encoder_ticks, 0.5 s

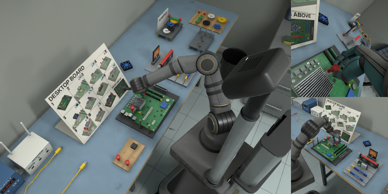R joints -154 -38 -115 107 -73 80 126, 474 86 76, 0 0 -100, 50 -86 0, 13, tips 8 25 104, 21 50 105, 6 52 106. Torso joints 523. Base. Camera -167 651 1157, 45 -41 -79, -67 -74 0
297,1618,735,3268,1215,2961,3481,13,8,25,104,21,50,105,6,52,106,523,0,0,2048

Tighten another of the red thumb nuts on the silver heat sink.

581,1681,901,3449,1089,2625,3125,26,9,19,104,21,57,105,9,60,105,523,0,0,2048
